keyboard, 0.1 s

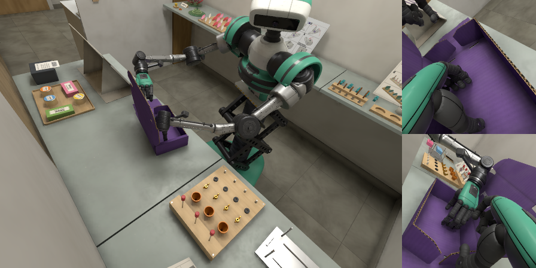R -180 648 796, 14 89 -43, 31 -45 -84, 31, tips 16 15 107, 16 79 107, 6 43 74, -10 40 66, -22 39 59. L -111 737 667, 7 100 4, 49 0 -87, 66, tips 14 -4 124, 21 -87 125, 4 -84 123, -13 -88 122, -27 -88 110. Base. Camera 1574, 8 73 68, 99 -11 0

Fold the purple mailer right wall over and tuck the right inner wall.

R> a10 f9 w20 i3 j1 x1 L> f1 x2
